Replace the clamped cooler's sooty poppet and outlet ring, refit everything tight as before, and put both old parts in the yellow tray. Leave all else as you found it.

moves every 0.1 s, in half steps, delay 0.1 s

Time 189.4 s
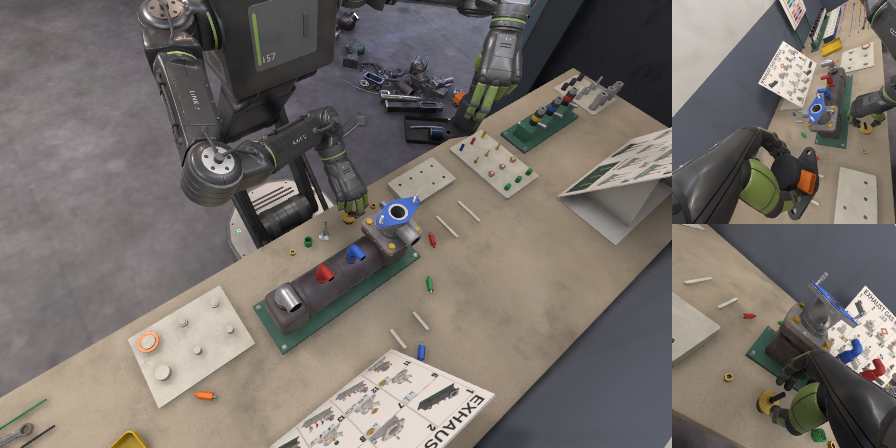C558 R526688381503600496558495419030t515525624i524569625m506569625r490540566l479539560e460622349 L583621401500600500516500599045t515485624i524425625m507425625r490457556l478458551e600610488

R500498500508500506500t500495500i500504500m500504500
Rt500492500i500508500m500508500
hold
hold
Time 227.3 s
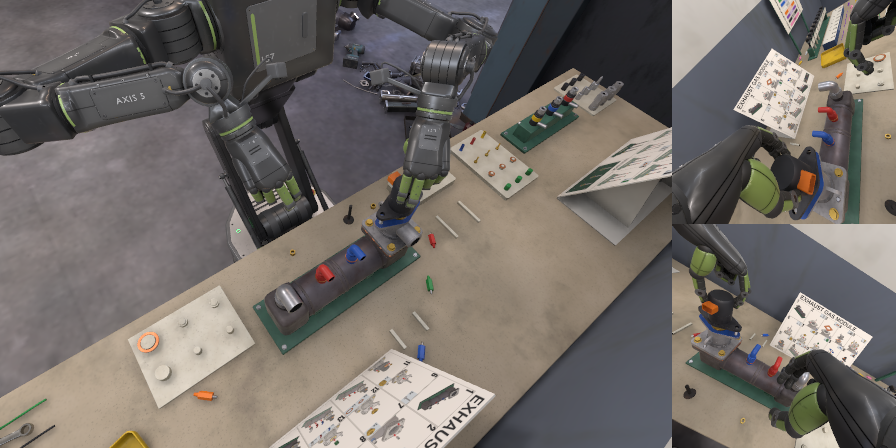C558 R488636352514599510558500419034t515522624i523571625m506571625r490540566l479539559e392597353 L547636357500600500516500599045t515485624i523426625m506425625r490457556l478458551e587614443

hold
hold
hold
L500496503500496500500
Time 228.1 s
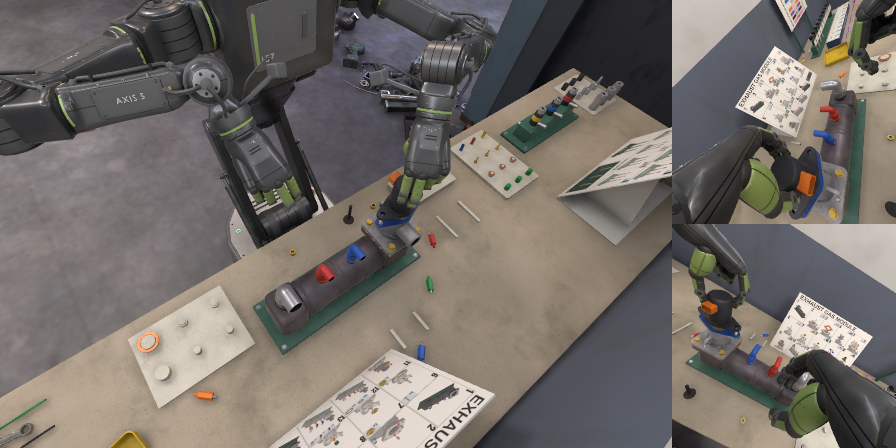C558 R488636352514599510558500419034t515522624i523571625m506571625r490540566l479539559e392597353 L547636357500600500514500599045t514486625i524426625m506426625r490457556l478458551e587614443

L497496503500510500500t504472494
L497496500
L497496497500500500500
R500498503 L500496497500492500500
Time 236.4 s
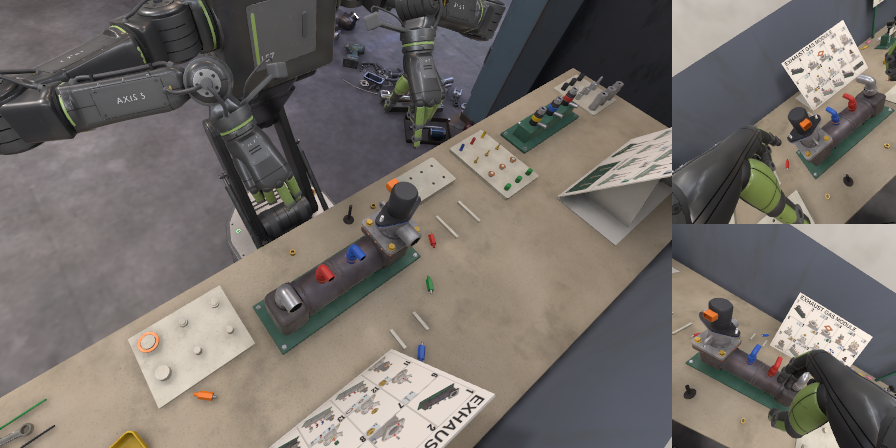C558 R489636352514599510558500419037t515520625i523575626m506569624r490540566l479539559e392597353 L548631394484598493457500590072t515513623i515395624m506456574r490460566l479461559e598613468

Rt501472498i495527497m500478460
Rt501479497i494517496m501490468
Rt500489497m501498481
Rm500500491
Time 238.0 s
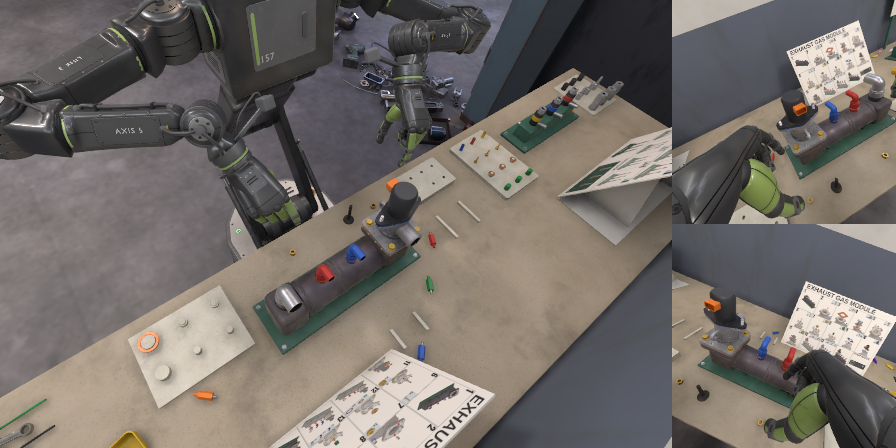C558 R489653353528594520559500419037t515511624i515583625m506543574r490540566l478539560e385605357 L545651393471594482447500585046t515495625i515411626m507456574r490460566l479461559e596627478

R497538503508500491500t500510500i500488500 L496542502492492509500t500493499i500510499l500500501
R497538503508500491500t500510500i500488500e489502507 L497544503492494509500t500492499i500509499m500500501r500500501l500500501
R497538503505500491500t500509500i500494500e493504505 L497546503495494509500t500490500i500512500e494520526
R499540502502500494500t500499500 L497548503497494507500t500490500i500512500
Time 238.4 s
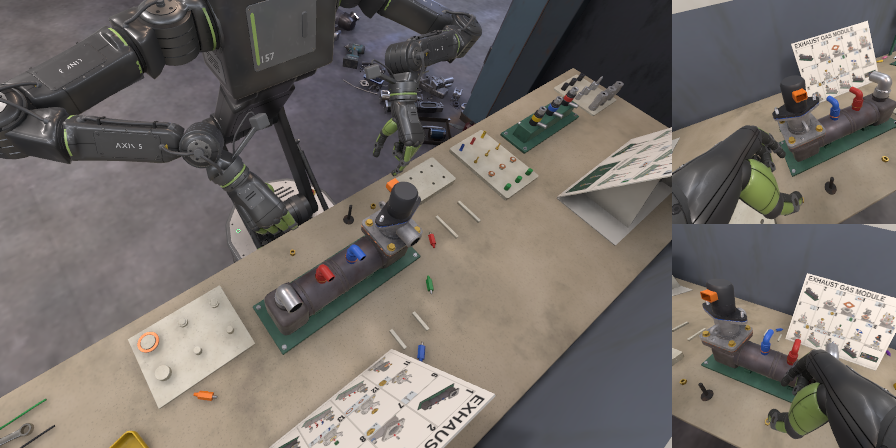C558 R489662353535590525558500419019t515523624i515570626m506543574r490540566l478539560e382607359 L544661393465591476443500582030t515485624i515423625m506456574r490460566l479461559e595633483

R499556502t501503499i501492498m500500498r500500498l500500498 L500558503t500491500
R499566502501500498500t500500499i500497500m500501500r500499500l501500500 L502570504t500492500
R497574500t500506499i500495499m500500499r500500499l501500499 L502576504t500497500i500502500
R496574499t500506499i500496499m500500497r500500497l500500497 L502574504t500501500i500499500
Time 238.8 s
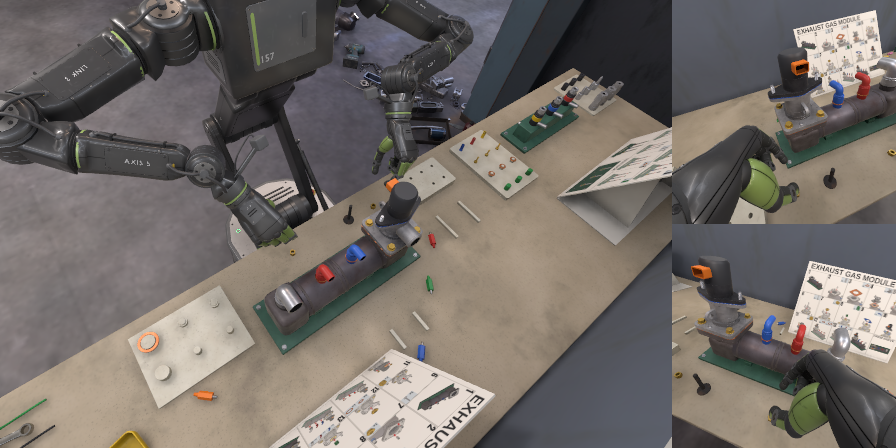C558 R489676353535590526559500419015t515525623i515565625m506544573r490540566l479539559e384611358 L544676393464590475442499581016t515475624i515432625m506457574r490460566l479461559e592639488

R496574499t500499501i499500500m500500501r500500501l500500501 L501574506t500497499i500504499m500500499r500500499
R496570499t500501500i500498500m500500501r499500500l500500501 L503570505t500500499i500499500m500500501r499500500e487520516
R497554500t500498501i500504501m500500502r500500502 L503554505t500496500i500503500m500500499r500500499e491514511
R497536500m500500501l500500501 L502536504t501494499i501505499m500500497r500500497l501500497e493510505
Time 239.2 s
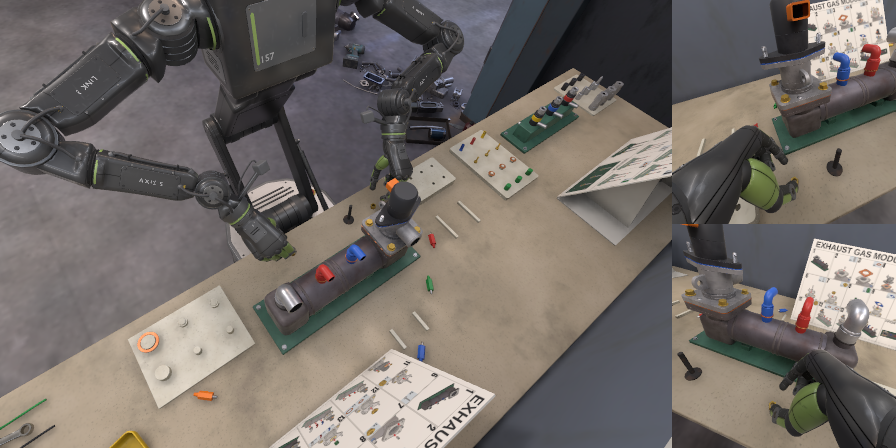C558 R488690353535590526559501419012t515527624i515564625m506543573r490540565l479539559e386616357 L545690393464590475442499581015t515474624i515432625m506457574r490460566l478461559e589644491

R499516502 L500518503
Lt500502501i500498501m500500502r500500501l500500501
R499498502 Lt499504501m500500502l500500502
Lm500500502
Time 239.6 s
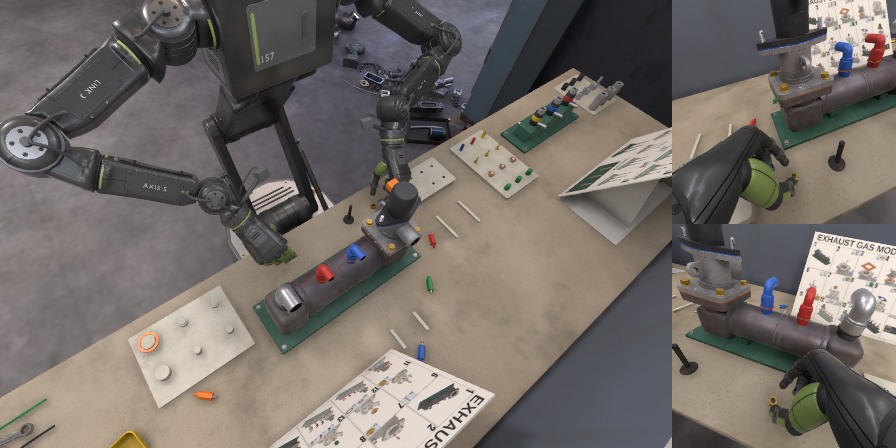C558 R488693353536590526559500419014t515526624i516566625m506543574r490540566l479539560e387618357 L545693394464590475442499581011t516471624i516435625m507457573r490460564l479461558e589645492

Lm500500501r500500501l500500501
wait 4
R500498500
hold
R500498500
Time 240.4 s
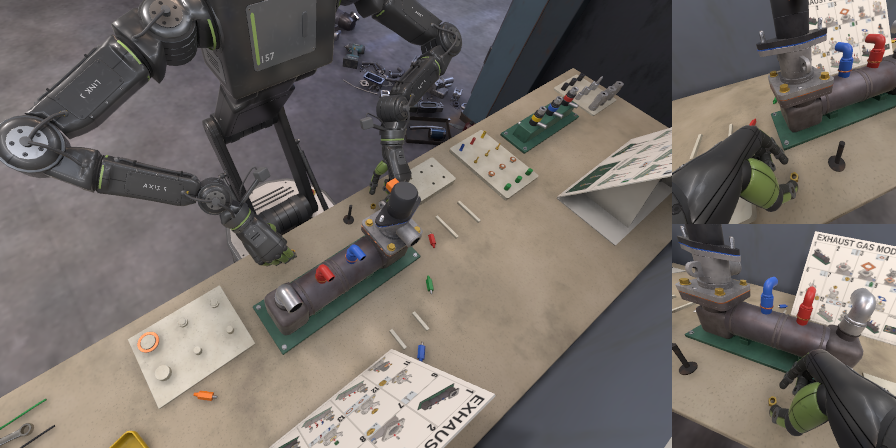C558 R488694352535590526559500419014t515526624i516566625m506543574r490540566l479539560e387618357 L545693394464590475442500581014t515473624i515432626m507457574r490460566l478461560e589645491

hold
hold
R505508507500498500500t500501500 L496510499500504500500t500499500i500502500
R510518510500494500500t500505499i500496499m500500499r500500499l500500499 L494520495500506500500t500495499i500506499m500500499r500500499l501500499
R510522510500492500500t500501500i499500500m500501500r500500501l501500500 L494524495500506500500t500500501i500501500m500499500r500499500l501500500
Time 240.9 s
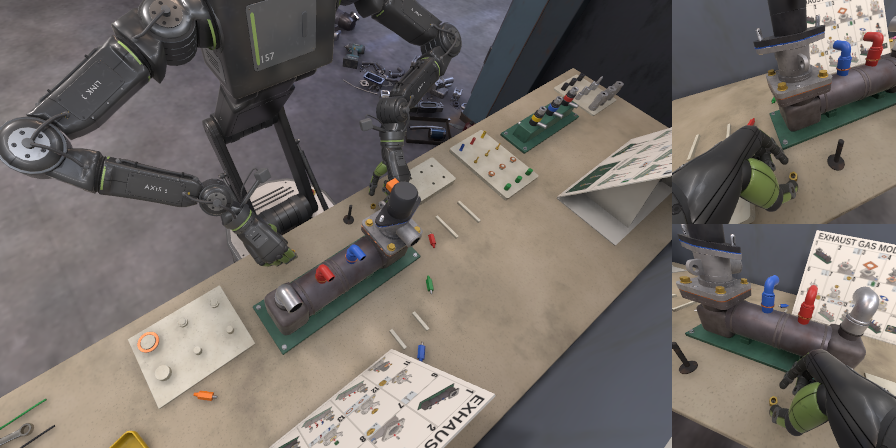C558 R489696353535590527560501420013t515527624i516566625m506543574r490540566l479539560e389620357 L545695393464590476443499582012t515472624i516434625m507457574r490460566l479461560e588646491

R508522506t500504499i500497499m500500499r500500499l500500499 L497522497t500496499i500504499m500500499r500500499l500500499
R503520505498498499500t500505499i500495499m500500497r500500497l500500497 L497520500498502499500t500501500i500499500m500500501r500500501l500500501
R502516504t500498500i500501500m500500501r499500500l500500501 L499516502
R499510502t500501500i500499500m500500501r500500501l500500501 L497508503
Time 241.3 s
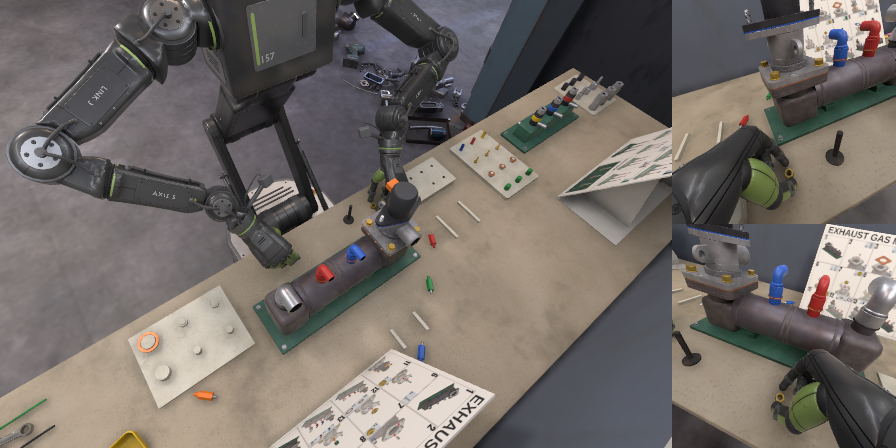C558 R490701354535590527562500422007t515531623i516562624m506543572r490540564l478539558e391623356 L544700392464590476445500584010t515471624i516436625m507457574r490460566l479461560e587648491

Rt500497501i500503501m500500502
L500500503
Rt499502500i500497499m500500499r500500499l501500499 Lt500497500i500504500
Rt499504499i500494499m500500497r500500497l501500497
Li500504500
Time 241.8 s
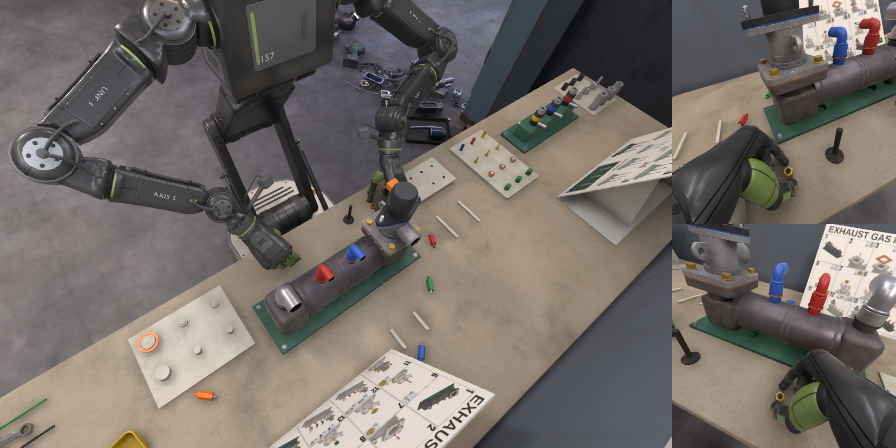C558 R490701354535590527562500422007t516531624i516563624m506543573r490540565l479539559e391623356 L544700392463590476445500584009t516470624i516437625m507457574r490460566l479461560e587648491

Rt500504499m500500497r500500497l501500497 Lt499497500i500504500
Rt499504499i500498499m500500497r500500497l500500498 Lt499497500
Rm500500497l500500498
Rm500500497r500500497l500500498 Lt499499500
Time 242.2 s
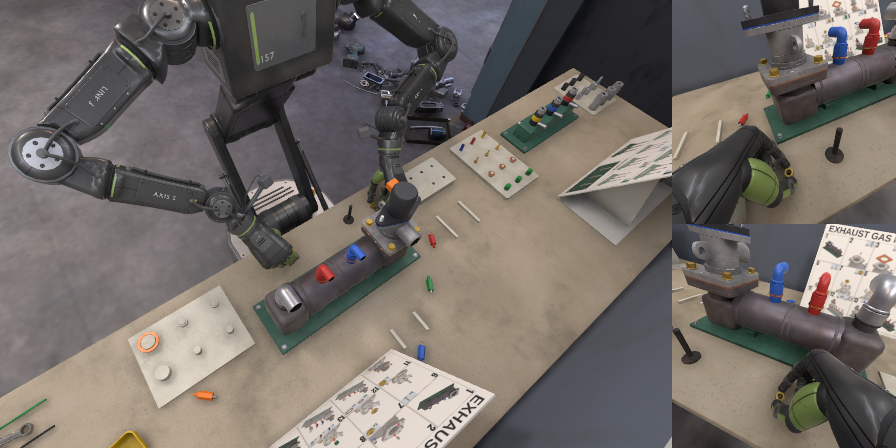C558 R490701354535590527562500422003t516533623i516559624m507543570r490540561l479539556e391623356 L544700393463590476445500584005t516468624i516441625m507457574r490460566l479461560e587648491

Ri500498500m500500497r500501498l500501498 Lt500495498i501506498m500500498r500500498l500500498
Rm500500497 Lt500494498i501507498m500500497r500500497l501500497
Rm500501498r499501499l500501499 L500500500m500500497
Rt499504500r499501499l500501499 Lt499497499i500503499m500500497r500500497l501500497
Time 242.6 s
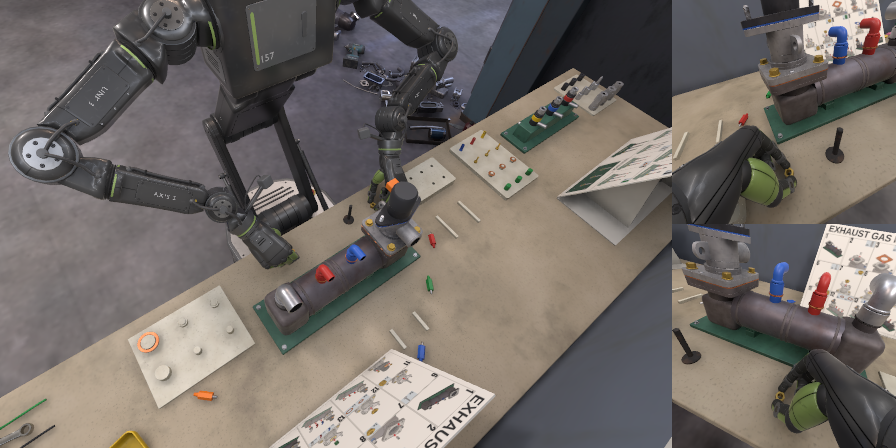C558 R490701354535590527562500422003t516533623i516559624m507544566r491540559l479540553e391623356 L544700393464590476445500584003t516467624i516443625m507457573r490460565l479461558e587648491

Lm500500497r500500497
Ri500497499r500501499 Lm500500497l500499498
Rt500505499r500501499 Lr500499499
Ri501496499
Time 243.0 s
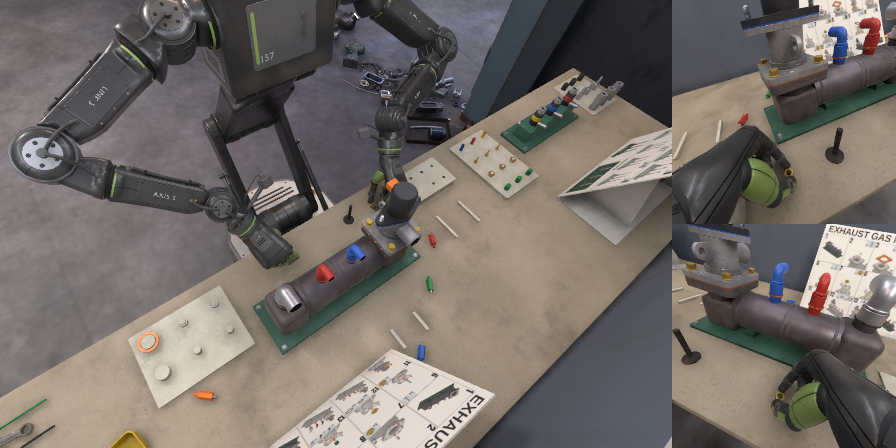C558 R490701354535590527562500422003t516534624i516559624m507545565r490542558l478541552e391623356 L544700392464590476445500584003t516467624i516443625m507456569r490460561l479460555e587648491

R500494500 L499492502
R500480500e501484496 L500478500
R500464503500498500500t500504499i500497499 L502464501
R499454502t500502500i500499500m500500501r500500501l500500501 L500454503500496500500
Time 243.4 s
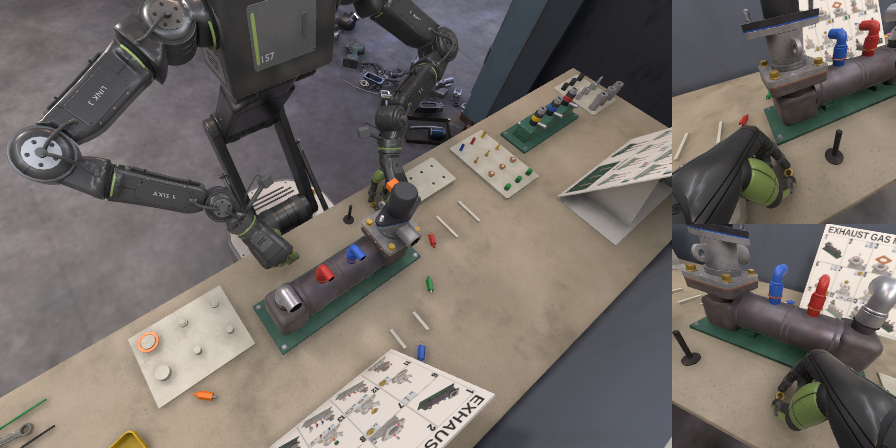C558 R490698354534590527562500422003t516534624i516559625m507545565r490542557l478541552e390620356 L544698392464590476445500584003t515467624i516442625m507456568r491459561l479460555e588647491

R499440502500494500500m500500502r500500502 L499440504500492500500
R499422502499490502500i500498500l501499502 L499422502500486500500t501497500
R502408501500488500500i500496499m500499502r500500502 L499408502500482500500e513480474
R502402501500486500500 L499398502499480502500e513476464
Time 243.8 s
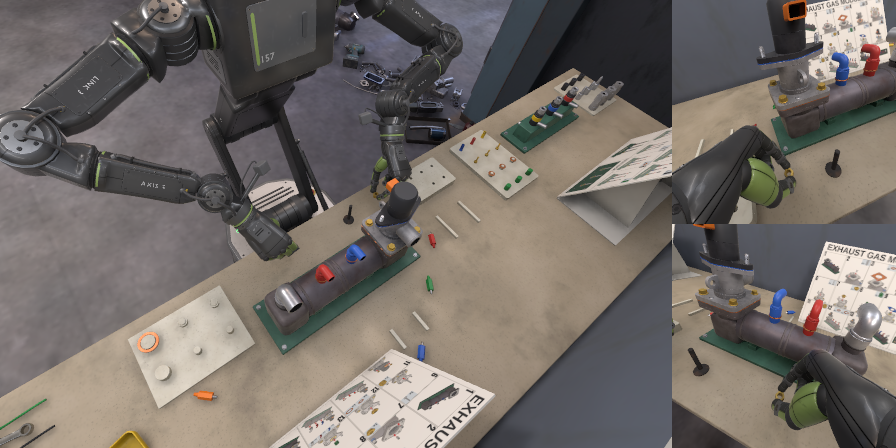C558 R490686354533590529566500425003t516534624i516560625m507544566r490542559l478541553e388614356 L544686392465590474440500580003t515467624i516443625m507456568r491459561l479460555e589645489

R504398501500484500500t500503499 L499396502500478500500e515476456
R509398502502484501500 L500398500500480500500t501495499r499499499
R521402499502482501500 L511400493500478500500i500504499m500500499
R541410497500480500500 L525406485502474501500t501494499i501505499r500499498l500499499
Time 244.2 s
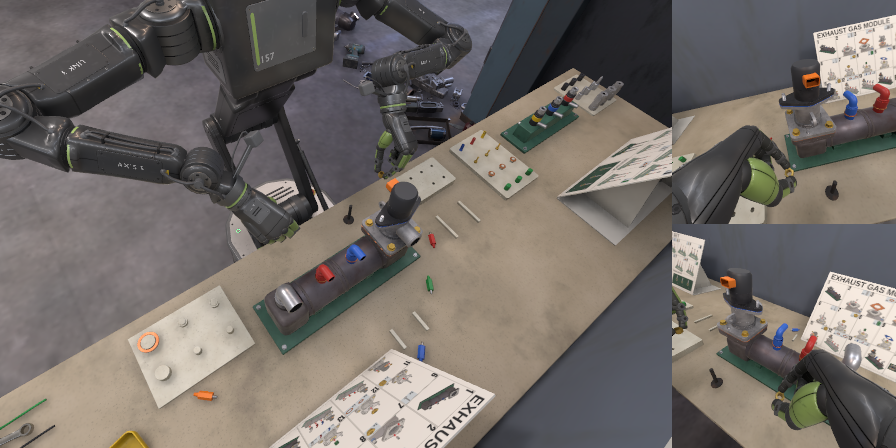C558 R491665353530590532573500432002t516534624i516559625m507543567r490542560l479540554e384605358 L544664392470590468428500570003t516467624i516443625m507456568r490459561l479460555e592639480

R562422493500478500500 L541418471502472501500t501494498i501506498m500499498l500499498
R579436492500476500500 L557434461500470500500r500499498
R590450491501476498500e591472458 L562450455500470500500t500496499i500504499r500500499e502468456
R594458491501476498500 L553466450500474500500m500500501r500500501l500500501
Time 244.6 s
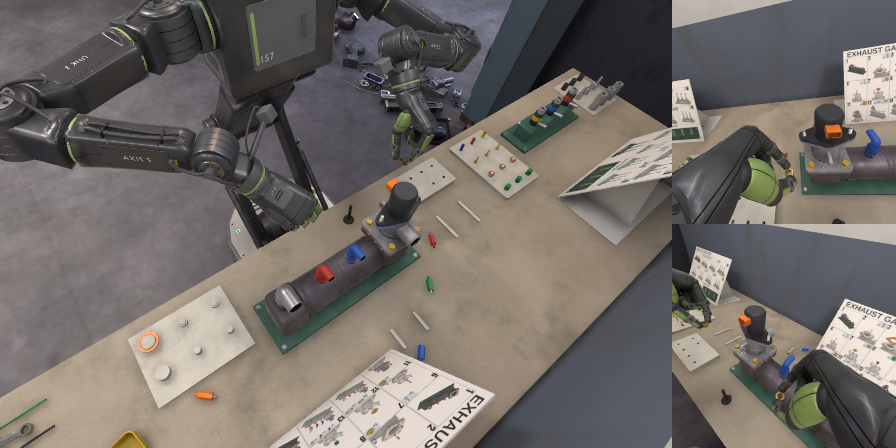C558 R503648351524590536584500445002t516534624i516559625m507543567r490542560l479540554e395599351 L553646386477590463415500553003t516467624i516443625m507456566r490458559l479459553e593633467

R584470491500480500500 L534484448498484499500
R572486491500488500500 L517500447t501496499l500501501
R561498488500494497500 L507510454498498499500
R554508487 L501510464
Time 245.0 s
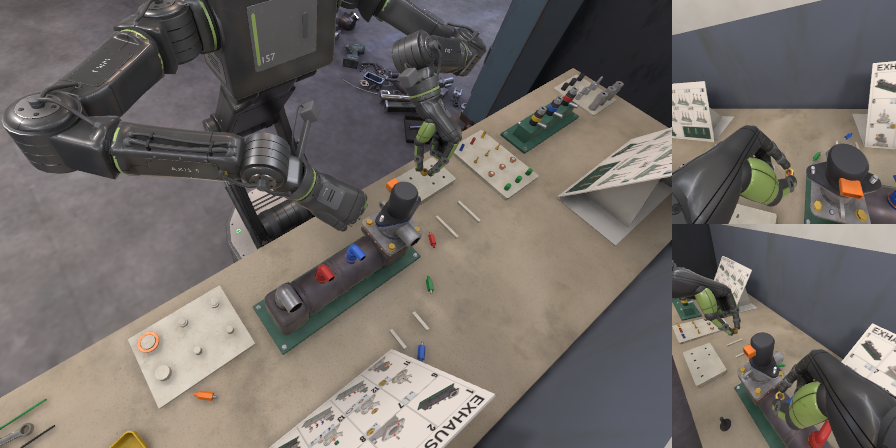C558 R521642349518590540591501458002t516534624i516559625m507543567r490542560l479540554e415596344 L562642374481590461409499542003t516467624i516442626m507456567r490458560l478459554e591630459

R546512488 L499506479
R536510491 L499502492
R522506495
R508502499
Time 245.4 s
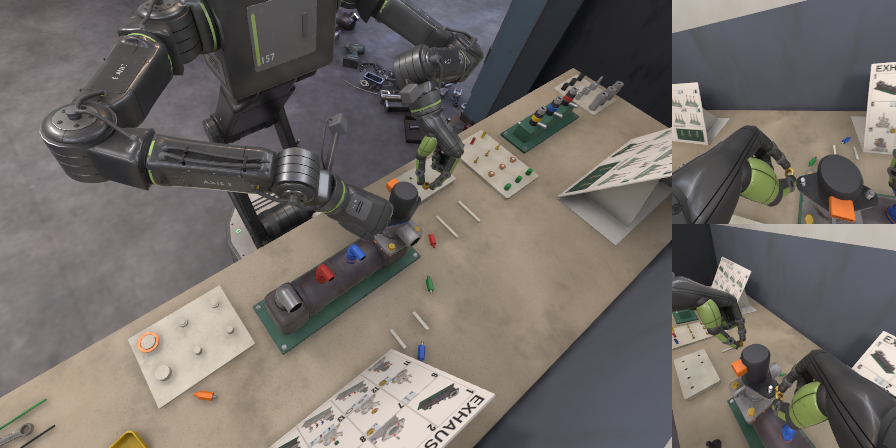C558 R532645345518590540591500459002t516534624i516559625m507543567r490542560l479540554e426598343 L562644368482590460409500541003t516467624i516442626m507456567r490458560l478460554e589631455

hold
hold
hold
hold
R508500509e513492500 L491500495
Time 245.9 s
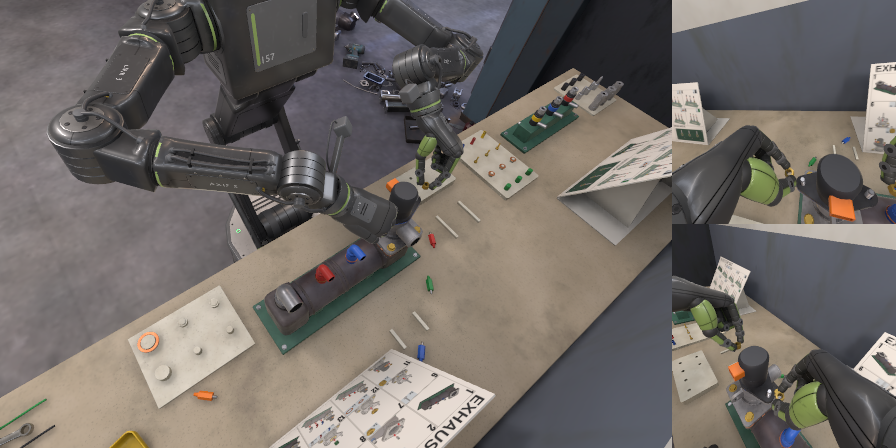C558 R533645345519590540591499459002t516534624i516559625m507543567r490542560l479540554e426598343 L562644368482590460409500541003t516467624i516442626m507456567r490458560l478460554e589631455

R516502518 L480502489
R518502519499500502500 L480502489
R515504517 L485504490
R510506510 L491508495
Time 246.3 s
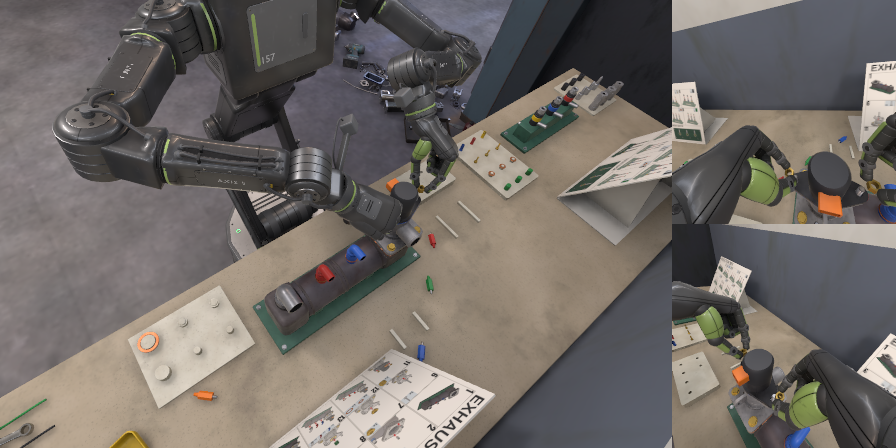C558 R536646348518590540591500459002t516534624i516559625m507543567r490542560l479540554e430597343 L559645366482590460409500541003t516467624i516442626m507456567r490458560l478460554e587632451

R502510504 L496510502
R497510503 L497510503
R497510503 L499510502
R500510503 L499510502
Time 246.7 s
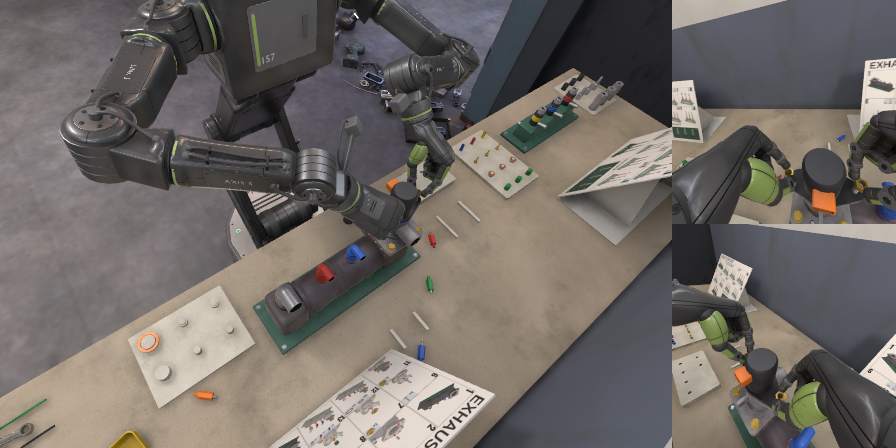C558 R537648348518590540591500459002t516534624i516559625m507543567r490542560l479540554e430598342 L558648365482590460409500541003t516467624i516442626m507456567r490458560l478460554e587633452

R500512503 L500510503
hold
hold
hold
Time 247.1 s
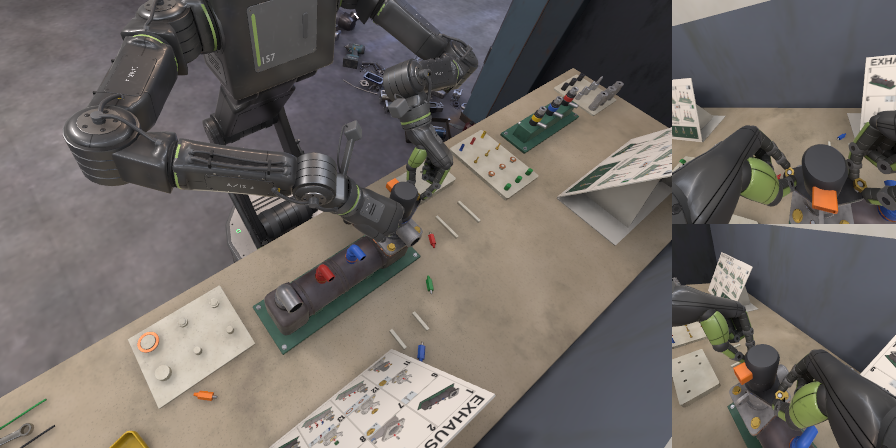C558 R537650348518590540591500459002t516534624i516559625m507543567r490542560l479540554e431599342 L558650365482590460409500541003t516467624i516442626m507456567r490458560l478460554e587634452

hold
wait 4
R497498503
hold
Rt501503499
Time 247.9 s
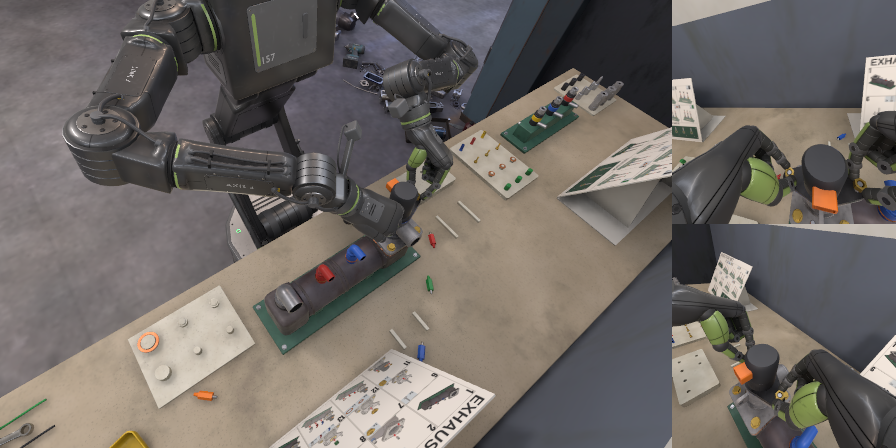C558 R537650348518590540591500459002t516535624i516560625m507543567r490542560l479540554e431599342 L558650365482590460409500541003t516467624i516442626m507456567r490458560l478460554e587634452

hold
R496498502500504500500t501502500 L499498502500504500500t499497499r500501501l501500501
R496498502500524500500 L499500502500524500500e514488521
R495500503500544500500t500502500e493478502 L500502500500544500500
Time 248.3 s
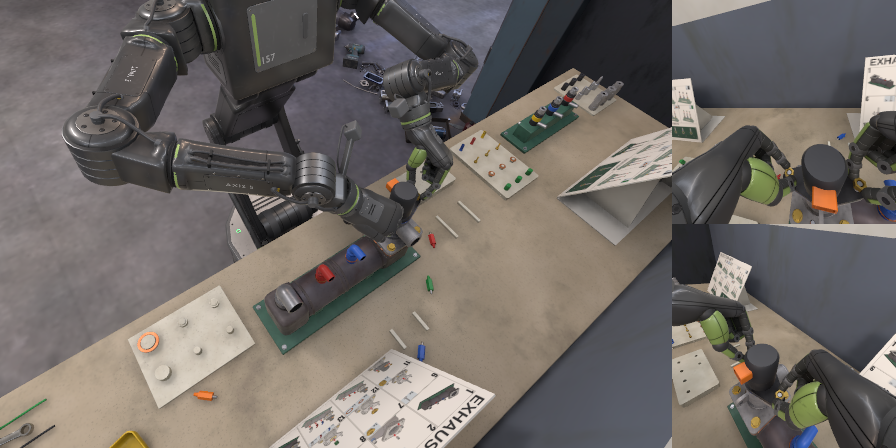C558 R537650348519590539590500455002t517535624i516560625m507543567r490542560l479540554e430597343 L558650365480590461410500545003t516467624i516442626m507456567r490459560l479460555e588633454

R495500506500554500500e497502500 L500502500500554500500
R494502508500562500500t500503499i501495499e500534497 L500504497502562501500
R494502508500572500500t500503499i501494498e518544497 L500504497503572500500i501506498
R495500506500578500500t500504499i501493498m500501499r500500499e542534498 L500502497500578500500t500497500i501507498l500500499
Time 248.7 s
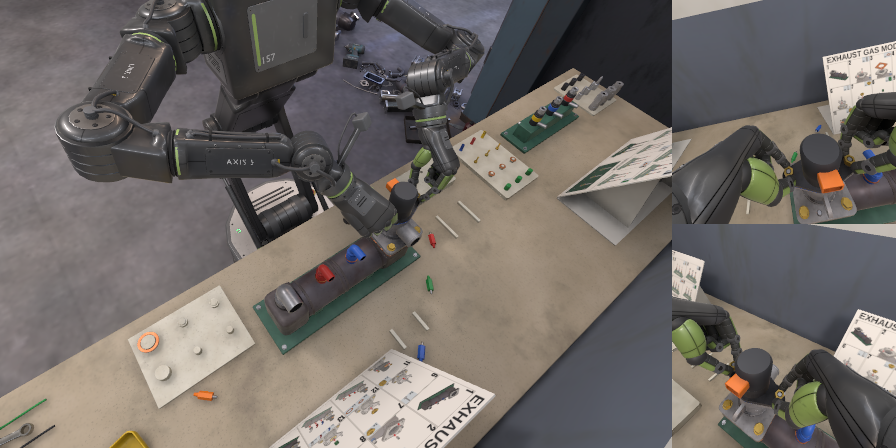C558 R537651349532590530568500427002t516535624i516560625m507543567r490542560l479540554e429599342 L558650365468590471432499573003t516466624i516441626m507455567r490459561l479460555e592631461

R497498507500582500500i501492498l500501499e567514503 L499500494500582500500t500496499i501508497r499499499
R495498509500576500500t500503499i500495499 L498500496499574502500t500497499i501506498r500500499e501486486
R495498506500546500500t500502500i500499500m500499500l501500500 L498500499499544502500t500499500i500501500
R497498503t500499500i500502500m500499501r500500501l500499501 L497498500500516500500t500501500i500498501r500500501l500500501
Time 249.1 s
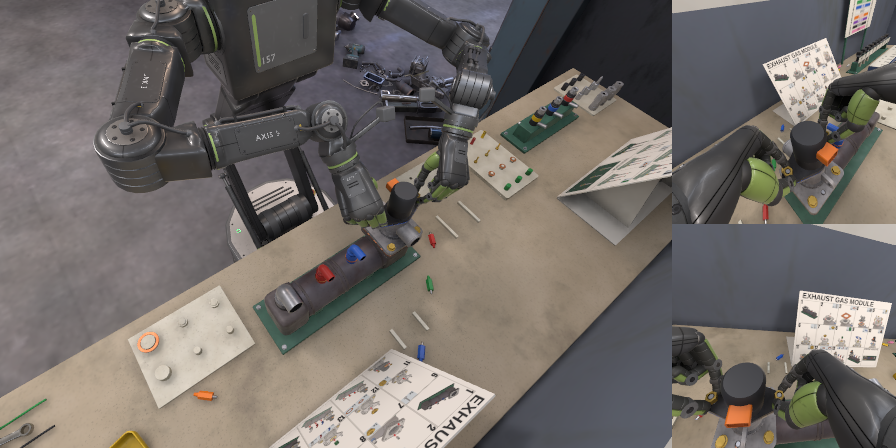C558 R537651349544590506513500401002t516535624i516559625m507544567r490542559l478541554e442602343 L558650364456590495487500599003t516466624i516442625m507455567r490459560l479460554e593627462

Rt500497500i500504500 Lt500503500i500496500r500500501
Lt500504500i500496500
Lt500503500
Rt500498500i500502500m500500502r500500502l500500502 L499498502t500501500i499496500m500500502r500500501l501500501
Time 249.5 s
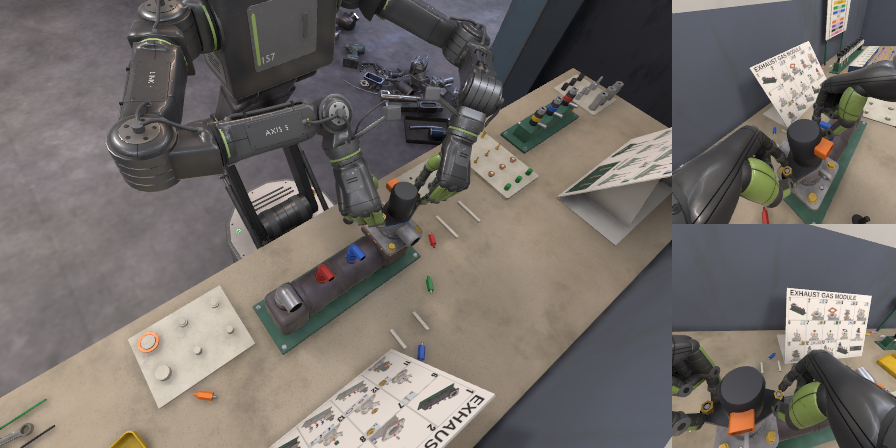C558 R536651349544590505510500400006t516532624i516562625m507543567r490542560l478540555e443602343 L558650364457590496491500600007t516469624i516438626m507455567r490459561l478460555e593627462

Rt500498500l501499503 Lt499501500i499498500m500501503r500500502l501501502
Rt499498500i499501500m500500502r500500502 Lm500502504r500501503l501501503
Rm499500502r500500502l501499502 Lm499501504r500501503
R497498500498492499500m499500502r500500502l500500502 L497498503500492500500m499500502l500500502
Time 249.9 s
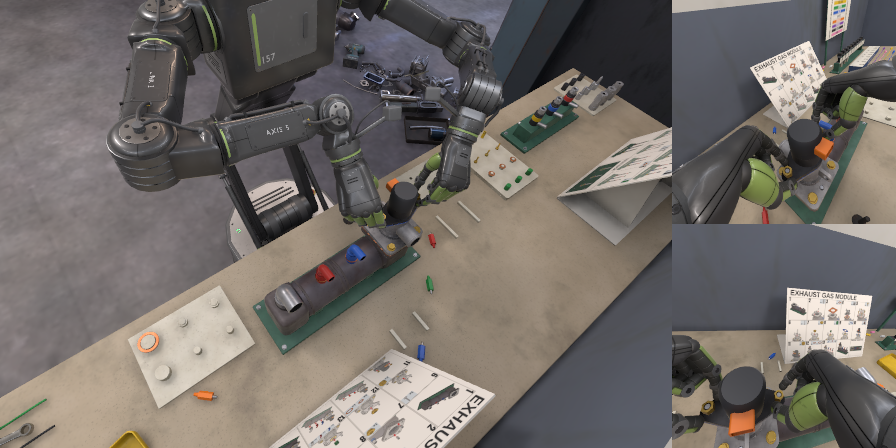C558 R536651349544590505510500400009t515530624i515564625m507543570r490542563l479539557e443602343 L558651364456590496490500600010t515471624i515435626m507457571r490459564l479461558e593627462

R500498497500462500500t500499500m500500502r500500502 L498498506500462500500m500500502r500500502e500510513
R501500496502432501500m500500502 L497498507500432500500m500499502l500500501
R499498494500422500500m500500502r500499501 L494496508498422499500
R498498496500422500500m500500502r500499501e454488499 L492498507498424499500e498506493
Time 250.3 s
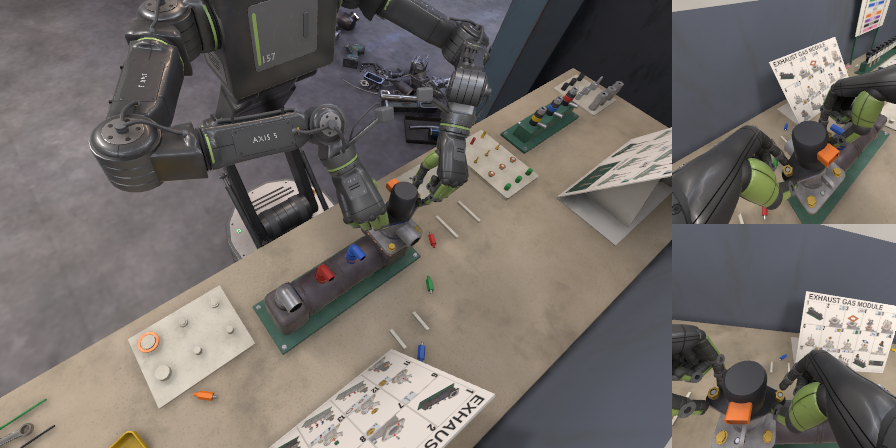C558 R537651349539590519543501410010t515529624i515565625m506543572r490541565l479539559e432603342 L558651365460590482457499590010t515471624i515435626m506457574r490460566l479461559e593629465

R501496496501428498500 L495496503499428502500e483514463
R504494495500434497500m500501502 L497496503499434502500
R505496497500440497500 L495498503500438500500
R506494499500450497500t500504500i501495500e516510500 L495496503500448500500t500496500i501507499e485506462
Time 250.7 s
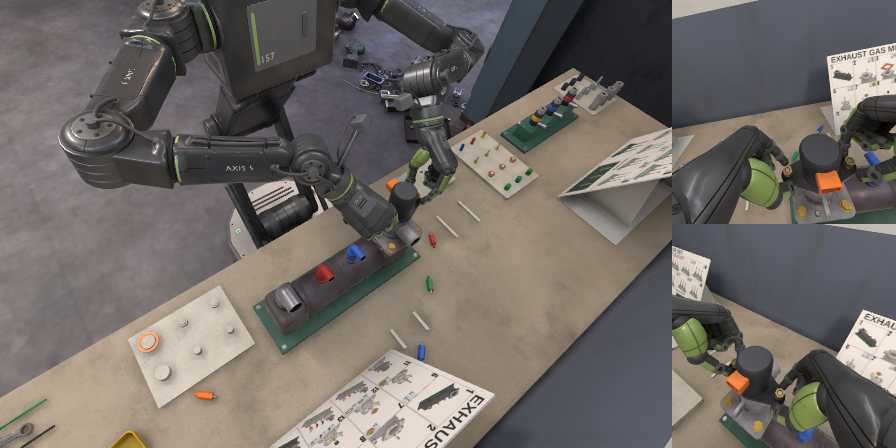C558 R536651349526590535579501439010t515529624i515565625m507543574r490541566l479539559e429601342 L557651365472590465421500562010t515471624i515435626m506456574r490460566l479461559e591631459

R502496501501472498500 L495496503500472500500
Rt500504500i501495500 L497498503501492498500t500496500i501505500
Rt500504500 Lt500500499i500501500
Rt500502499i500496498m500500499 Lt500497499i500505498m500500498r500500499l500500499
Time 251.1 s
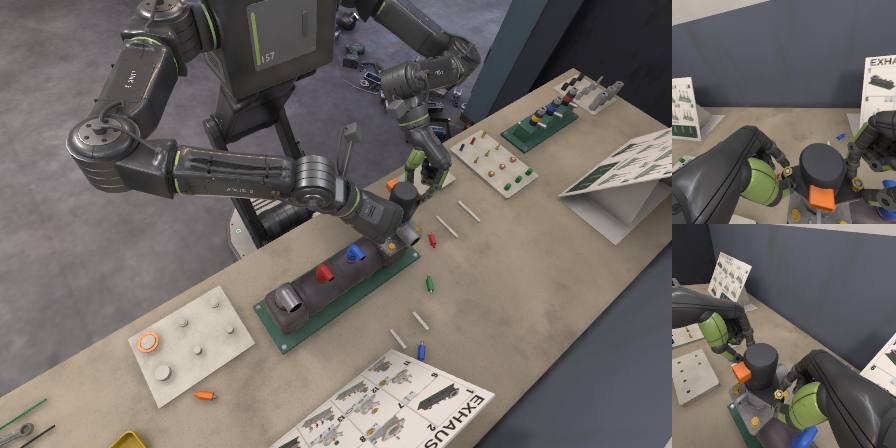C558 R537651348518590540591500459005t515533624i516561626m506544575r490540566l479539559e430602342 L557650365482590460409500541004t515467624i516440626m506456574r490460566l479461559e587632453

Rt501504498i501493497m500500497r500500497l501500498 Lt501496499i501506498m500500497r500500497l500500497
R497498503498508499500i501493498 L499498502500510500500t500495499i501507498m500500497l501500497
R495498503499530502500t500505499i501493499m500500497r500500497l501500497 L500498500500532500500m500500497r500500497
R492498507499550502500m500500497r500500497e494490501 L503498500500550500500m500500497r500500497l501499498
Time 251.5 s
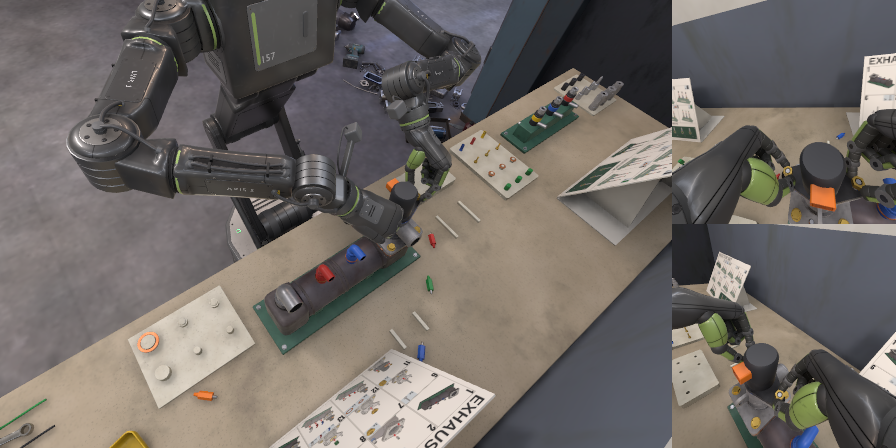C558 R537651348520590539589500454002t516534623i516559625m506544572r490540563l479539557e429600342 L557651365480590461412500547002t515465624i516441625m506456572r491460563l479461557e589631455

R494498508499558502500i501493498m500500497l500500498e496520499 L503500500502560501500t501496499m500500497l500500498
R494500508500568500500m500500497r500500497l500500498e510546500 L501500498503568500500m500500497r499500497l500500498e510496526
R494500508500578500500t501503499m500500497l500501498e531544500 L501500496500576500500t500496499m500500497l500499498e515486530
R494500508500582500500m500500497r500501498l500501498e553528502 L501502496499582502500m500500497r500499498
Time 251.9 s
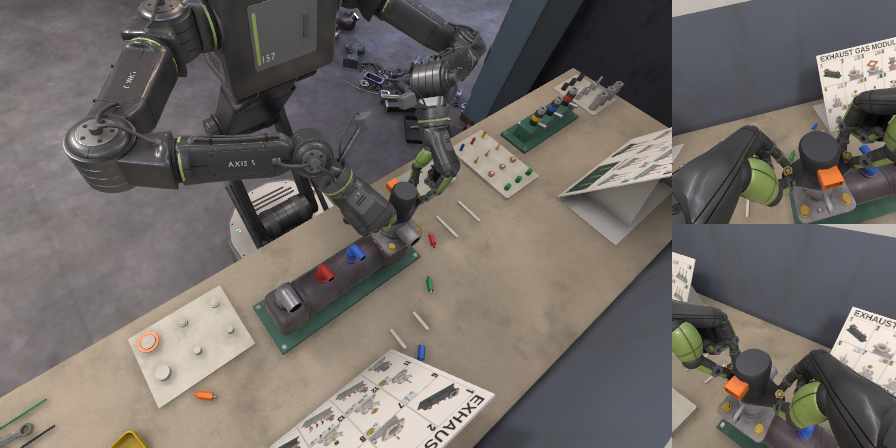C558 R537651349535590525558500418002t515535623i516560626m507544568r490540560l479539555e431607342 L558651364464590476443499582002t516465623i516441625m506456568r490460560l479461554e593629464

R495498509500584500500e576508505 L503500497500582500500
R497498507498564499500t500502499i500497499 L500498497500562500500t500498499i500503499m500500499e500486484
R496498505t500501500i500501500m500500502r500499501l500499501 L498498499499528502500t499500500i500499500m500500502r500501501l500501501
R496498502499506502500t500498500i500503500m500500502 Lt500502500i500497500m500500502
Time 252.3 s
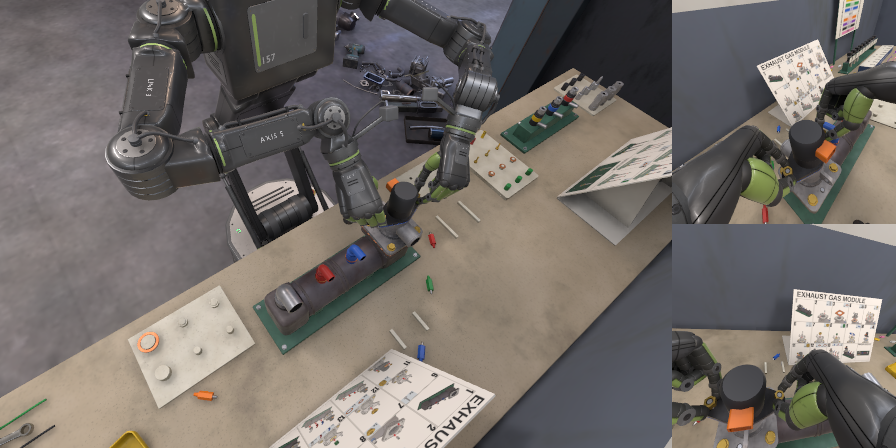C558 R537651349544590505513500401002t515534624i516559625m507544566r490541559l479540553e441608343 L558650364456590495488499599002t516466624i516441625m507456566r491459559l479460553e594626463

R496498502t500496500i499505500 Lt500503500i500496500
Rt500497500i499504500
Rm500500502r500500502l500500502 L499498502i499497500m500500501r500500501l500500501
Rt500499500m500499503 Lt500501500m500501503r500500503l500500502
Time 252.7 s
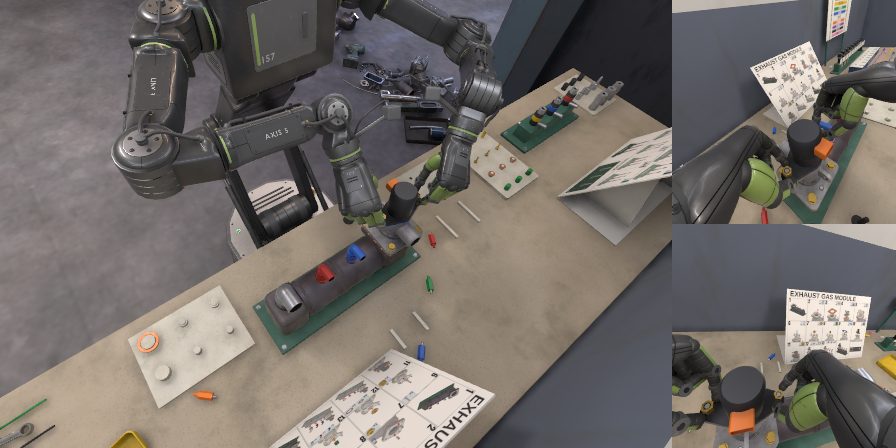C558 R536651349544590504510499400008t515531624i515564625m507544568r491540560l478539554e443607343 L558650364456590496490500600007t515468624i516437625m507455568r490460560l479461554e594626463

Rt500498501m500499504r500500502 Lt500502500m500502504r500499503l501501502
R498498499503478500500m500499503r500500502l501500502 L497498503501478498500t500502501m500501504r499499503l501501503e499508504
R500500497502444501500 L497498507501444498500r499500503l500500502
R499498494500424500500m499500502r500500502 L494498508498424499500m500500502r500500502l500500502
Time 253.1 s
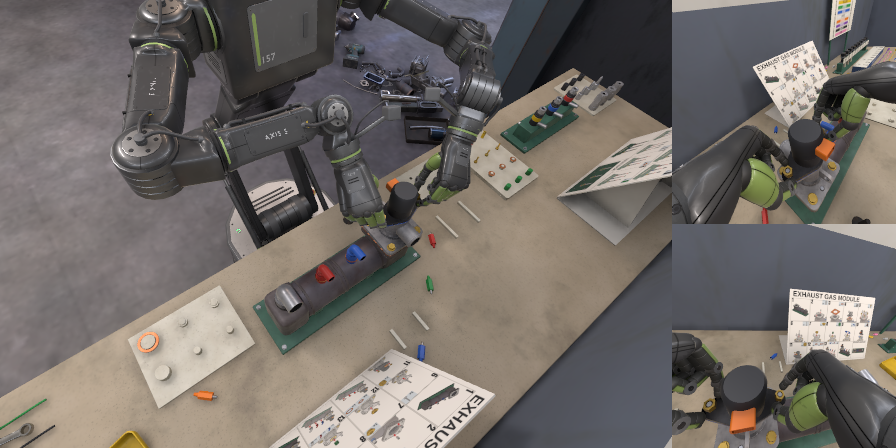C558 R537651349542590510522501403010t515529625i515565626m507543572r491540563l479539557e437607342 L558651364457590491478499597010t515471624i515435625m507457572r490459563l479462557e594627464

R498498496501420498500r500500502l500500502e440492498 L492496507498422499500m499499502r500500502
R501496496501422498500e463478498 L493496505499424502500l500500502
R504496495501428498500m500501501r499500502 L495496503499428502500
R504496495500434497500l500500501 L496498505500434500500
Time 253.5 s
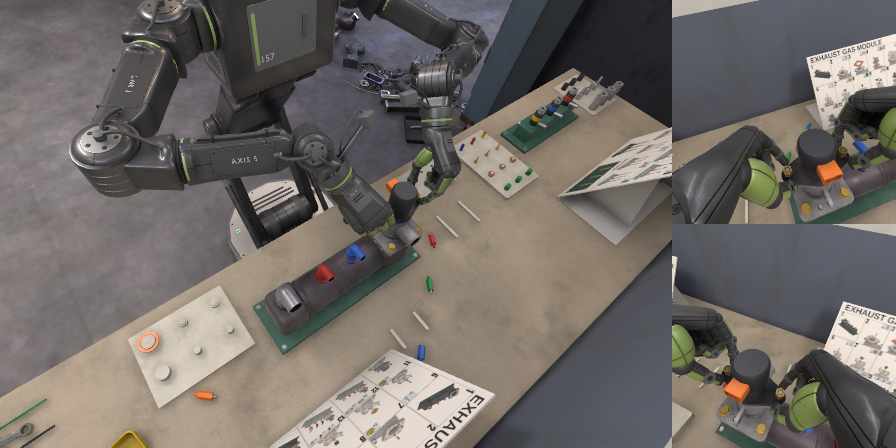C558 R536651349531590530568501426010t515529625i515565626m506543574r491540565l479539559e429605342 L557650365467590471433500574010t515471625i515435625m506457574r490460565l479462559e593629462

R505494497500442497500t500506500i500494500 L496496505498442499500t500494500i501505500
R503496500500466497500 L495498503500464500500
Rt500503500i500496500
R498498506500498500500t501506498i501494498m500500499r500500499l500500499 Lt500497499i500502499
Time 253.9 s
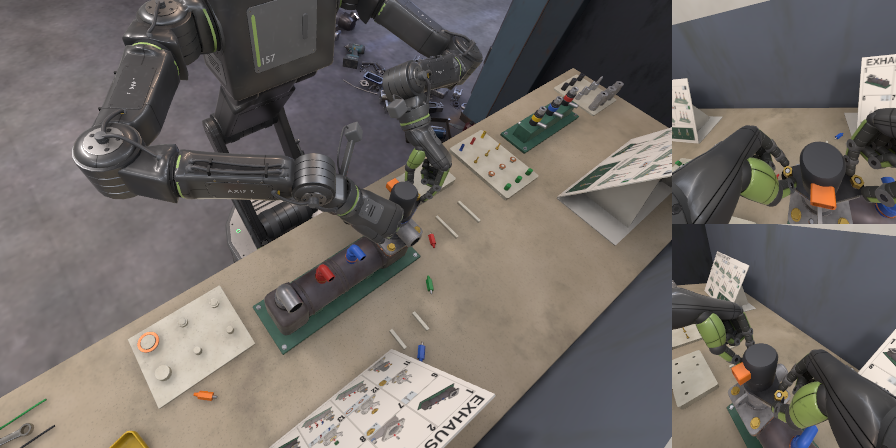C558 R537651348518590540591500458004t515534625i515561626m506544574r490540566l479539560e430607342 L557651365482590460409500541004t515466625i516439625m506456574r490460566l478461560e588631452

Rt501508497i501492497m500500497r500500497l501500497 Lt500494498i500506498m500500498r500500498l501499498
Rt501506498i501493498 Lt500494498m500500497r500500497
R499498502500506500500i501493498m500500497r500500497 L499498502501506498500i501506498l501499497
R496498505499528502500m500500497r500500497l500500497 L502498501501528498500m500500497r500500497
